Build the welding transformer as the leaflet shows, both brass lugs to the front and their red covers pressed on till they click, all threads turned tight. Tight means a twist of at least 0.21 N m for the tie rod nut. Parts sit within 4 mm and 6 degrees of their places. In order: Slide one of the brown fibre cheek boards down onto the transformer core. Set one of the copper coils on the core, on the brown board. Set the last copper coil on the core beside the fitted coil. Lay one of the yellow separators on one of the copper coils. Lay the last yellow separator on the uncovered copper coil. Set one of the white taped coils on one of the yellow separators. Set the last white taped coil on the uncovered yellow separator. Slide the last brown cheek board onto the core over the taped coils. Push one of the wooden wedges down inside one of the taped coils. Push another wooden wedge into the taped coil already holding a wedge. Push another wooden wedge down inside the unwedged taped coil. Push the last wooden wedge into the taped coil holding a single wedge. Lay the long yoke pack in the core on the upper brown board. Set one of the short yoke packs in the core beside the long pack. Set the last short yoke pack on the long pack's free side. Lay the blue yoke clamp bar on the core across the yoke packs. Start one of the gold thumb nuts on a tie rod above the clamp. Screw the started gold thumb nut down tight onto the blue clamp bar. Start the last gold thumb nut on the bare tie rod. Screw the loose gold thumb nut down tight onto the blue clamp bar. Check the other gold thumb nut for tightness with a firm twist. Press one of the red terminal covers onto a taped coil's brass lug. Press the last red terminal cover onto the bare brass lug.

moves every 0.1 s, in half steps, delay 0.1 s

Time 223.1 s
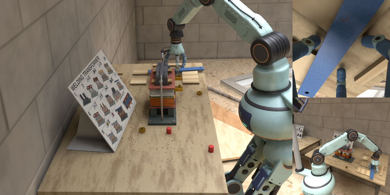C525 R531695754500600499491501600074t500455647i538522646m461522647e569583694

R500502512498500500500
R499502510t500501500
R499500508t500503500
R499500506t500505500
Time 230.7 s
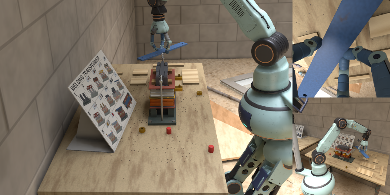C525 R510651708506600492431510572024t500459646i506508642m496508641e569557662

R487458451500476500500
R487460449498476500500
R486462447498478500500
R488466447498478498500
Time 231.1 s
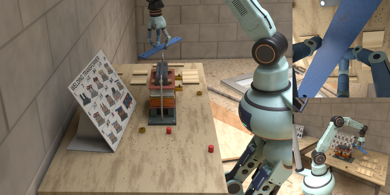C525 R507643697507600493419509558024t500459646i506508642m496508641e571553655

R488468445500478498500
R488472441500478500500
R490476441498478500500
R489482439498476500500
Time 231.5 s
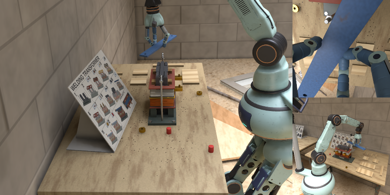C525 R505637685508600495411509544024t500459646i506508642m496508641e573550649

R489486439498476500500
R489490437498478498500
R489492437500478498500
R491494437500478500500
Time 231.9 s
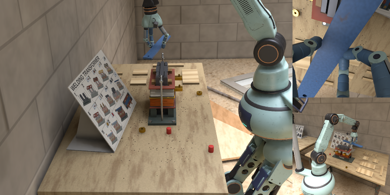C525 R502636672509600496404510527024t500459646i506508642m496508641e574549643

R491498435498478500500
R490500431498480500500
R490504431498484498500
R490506433498488498500
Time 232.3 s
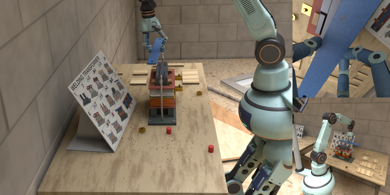C525 R500636657509600497401509512024t500459646i506508642m496508641e574548638

R492508441500492500500
R493508450500494500500
R497510466
R499512482m520479479
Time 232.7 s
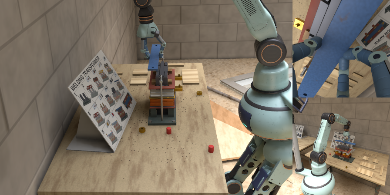C525 R499639645509600498401510506024t500459646i506508642m496508641e573548635

R499506492
hold
hold
hold
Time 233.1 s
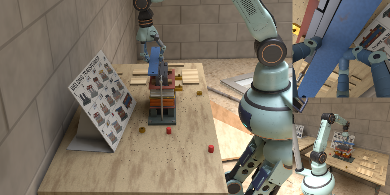C525 R498641643509600497401510506024t500459646i506508642m496508641e573549634

hold
hold
R502494502
hold
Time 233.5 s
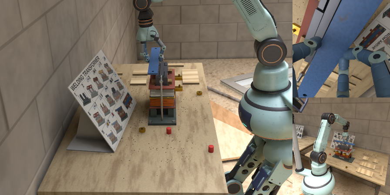C525 R498641644509600497401510506024t500459646i506508642m496508641e573549634

hold
R500496500
hold
R502496500
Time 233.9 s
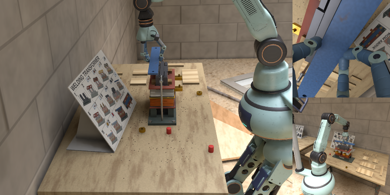C525 R499641644509600497401510506024t500459646i506508642m496508641e573549634

R510496501
R520496499498500498500
R528496500496500499500
R530498500496500501500
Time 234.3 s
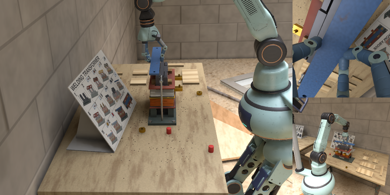C525 R501641644510599496401510506024t500459646i506508642m496508641e576547634

R526502500
R520504499
hold
R502496500
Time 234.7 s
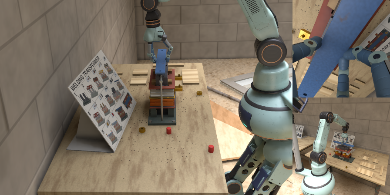C525 R506642644509599495401509506024t500459646i506508642m496508641e579545634

R500496500500500498500
hold
hold
R502494500498500500500
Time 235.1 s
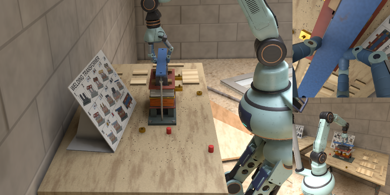C525 R506643644509599495401510506024t500459646i506508642m496508641e579545634

R502496500498498502500
R502498502
R502500500498500500500
R500502500
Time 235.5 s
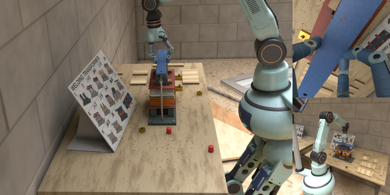C525 R507643644508600494400508505024t500459646i506508642m496508641e579545634

R500504500
R500504500
R500504500
hold
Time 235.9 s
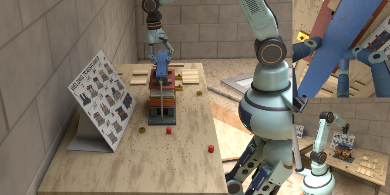C525 R506645644508599494400508505024t500459646i506508642m496508641e579545635

hold
hold
hold
hold
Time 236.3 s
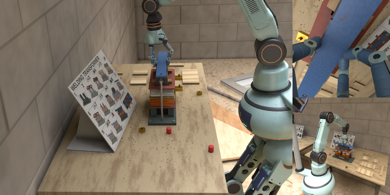C525 R506645644508599494400508505024t500459646i506508642m496508641e578546635

R502496500
Rt500532489m520478479
R500496500
R500498500
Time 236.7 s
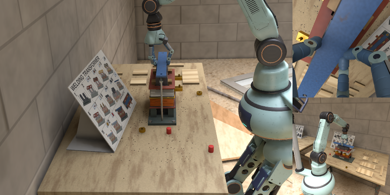C525 R507645644508599494400508505024t500458646i506508642m496508641e578546635

hold
R502500500
hold
R500496500
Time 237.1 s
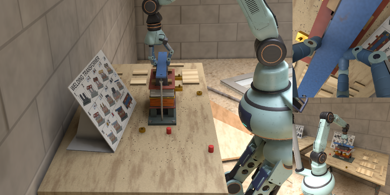C525 R507646643508599494400508505024t500458646i506508642m496507641e578546635

hold
hold
R502502500
R502508500502500500500
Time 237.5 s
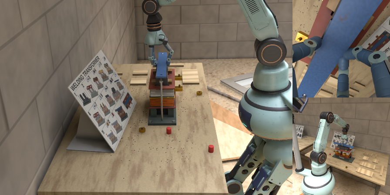C525 R506646643508599494400508505024t500458646i506508642m496507641e578546635

R500508500
R500506500
R502502500t500533488i478483480m522483480
hold
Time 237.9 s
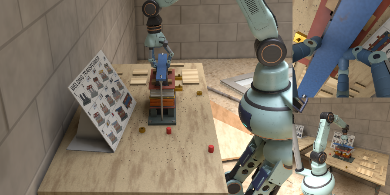C525 R507649643508600494400508505024t500458646i506508642m496507641e577546635

hold
R500498500t500525493i483486486m517486486
Rt500509498i494495496m506495496
Rt500499500i501500500m499500500
Rt500497500i503501500m497501500
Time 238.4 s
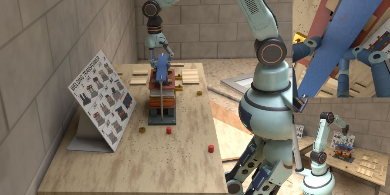C525 R507649643508600494400508505026t500458646i506508642m495508642e577546635

Rt500496500i504502500m496502500
Rt500484500i528514503m470514503
R500498500t500478499i541520502m456521502
R502482502t500486500i533515503m460519503
